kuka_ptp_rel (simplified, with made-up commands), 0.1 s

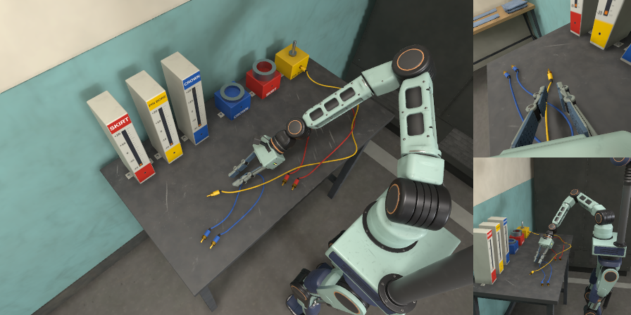R joints 55 72 55 122 -17 6 99, 482 158 64, 26 72 -65, 94 -33 1, 26. Torso joints 438. Base. Camera 83 503 1054, 40 -34 -85, -66 -75 -1

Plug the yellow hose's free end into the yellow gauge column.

PTP_REL {A1 -0.41, A2 0.15, A3 -0.06, A4 -0.25, A5 0.03, A6 0.04, A7 -0.07}
